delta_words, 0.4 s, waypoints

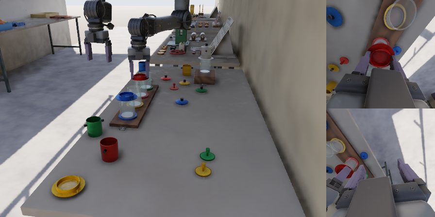R -288 283 1184, 0 100 0, -92 0 40, 94. L -106 351 1155, 0 100 0, -99 0 -10, 58. Base. Camera 469, 0 41 91, 100 0 0

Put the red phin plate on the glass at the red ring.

R right 0 L down 8 close 6 B500500500
